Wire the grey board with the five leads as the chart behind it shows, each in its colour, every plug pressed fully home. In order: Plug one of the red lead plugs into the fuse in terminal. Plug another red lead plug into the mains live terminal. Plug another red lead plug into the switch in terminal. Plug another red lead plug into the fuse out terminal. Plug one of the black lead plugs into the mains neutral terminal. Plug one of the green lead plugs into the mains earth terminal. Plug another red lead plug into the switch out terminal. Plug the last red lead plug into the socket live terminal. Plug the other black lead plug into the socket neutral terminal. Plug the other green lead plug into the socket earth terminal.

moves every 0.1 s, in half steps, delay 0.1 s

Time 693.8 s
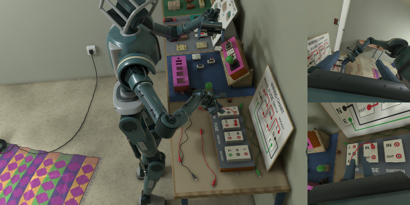C542 R554835604552578535520528406021e486776521 L547768660486507401402487513110e500808743

R464506559524526551500e545506526
R467510559522526551500
R469514561520526552500
R469520561517526552500
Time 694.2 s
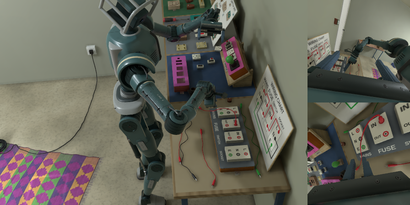C542 R546837616526588541487545412021e496778526 L547768660486507401402487513110e500808743

R467524559514526552500
R469528558510526553500
R470532557509526554500
R470536554507526553500
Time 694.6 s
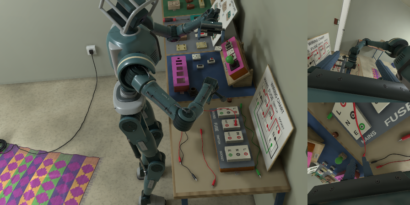C542 R539842629498589546452539422021e505783535 L547768660486507401402487513110e500808743

R472538550504526553500
R475544544500526554500
R477548537499524552500e519532548
R482544525498516540500
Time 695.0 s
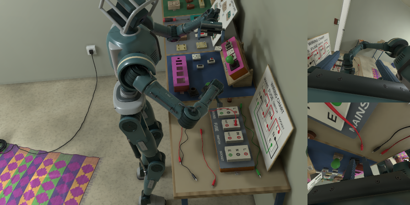C542 R533851640471582550426513435021e511792546 L547768660486507401402487513110e500808743

R489536512499510523500
R493520504498506510500
R497506500
hold
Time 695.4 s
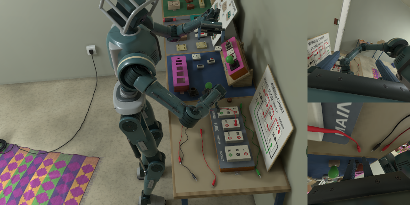C542 R530857642461577551420499440021e512796552 L547768660486507401402487513110e500808743

hold
hold
R494526503503506500500
R486550505504512502500
R486550502501510501500
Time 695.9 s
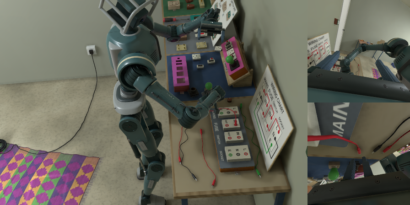C542 R529861643463576553418500442021e511798552 L547768660486507401402487513110e500808743

R493536501
R497524503
R499516501
R499508501
